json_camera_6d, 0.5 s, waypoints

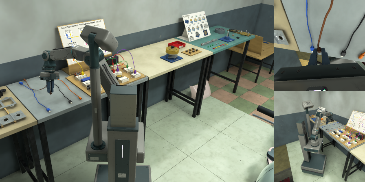R -562 -2 1669, -2 99 15, 66 -10 74, 12. Base. Camera 1808, 4 -86 -50
{"arm": {"position": [-0.562, -0.002, 1.669], "rotation": [-0.749, -0.113, 0.653, 0.663, -0.100, 0.742], "gripper": 0.012}, "base": [0.000, 0.000, 0.000]}

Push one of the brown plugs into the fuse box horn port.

{"arm": {"position": [-0.484, -0.088, 1.736], "rotation": [-0.687, -0.424, 0.589, 0.708, -0.212, 0.673], "gripper": 0.000}, "base": [0.000, 0.000, 0.000]}
